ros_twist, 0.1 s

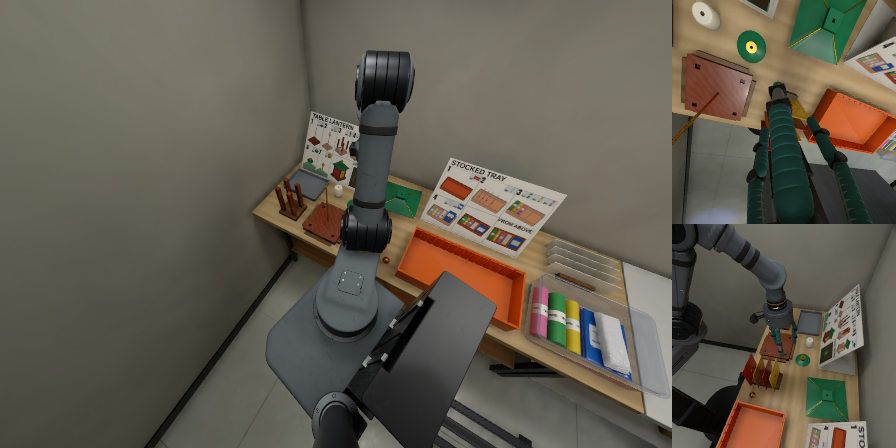R 287 -419 250, -8 -9 -99, -22 -97 10, 79. Camera -13 115 882, 37 -42 -83, -75 -67 0

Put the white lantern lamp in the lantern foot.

twist: {linear: {x: 0.205, y: -0.039, z: -0.101}, angular: {x: -0.26, y: 0.12, z: -0.50}}
gripper: {position: 0.070}
